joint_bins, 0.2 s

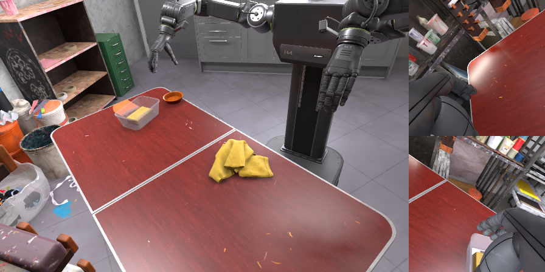R joints 33 99 -24 115 85 -59 44, 463 -424 240, 7 18 -98, 96 -27 2, 81, tips 13 -10 103, 18 89 104, 3 90 105, -11 90 102, -24 88 86. L joints 132 50 -116 110 85 -68 61, 533 196 292, 0 0 -100, -100 0 0, 81, tips 13 10 103, 18 -89 104, 3 -90 105, -11 -90 102, -24 -88 86. Torso joints 570. Base. Camera 1132 304 619, -61 -52 -60, -59 80 -10

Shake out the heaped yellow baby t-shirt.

170 82 81 124 103 116 145 255 128 128 128 128 128 128 128 128 128 128 128 128 128 128 128 128 128 127 128 128 128 128 255 128 128 128 128 128 128 128 128 128 128 128 128 128 128 128 129 128 128 128
